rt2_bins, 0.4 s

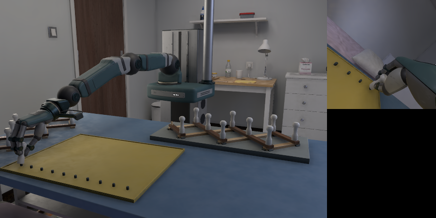R 940 57 829, 46 2 -89, 89 4 46, 5, tips 16 36 124, 24 57 125, 6 54 125. Base. Camera 1348 836 1127, -81 -55 -22, -56 83 -1

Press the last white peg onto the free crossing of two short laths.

0 126 130 166 129 130 128 255 128 128 128 128 127 128 128 127 128 128 128 128
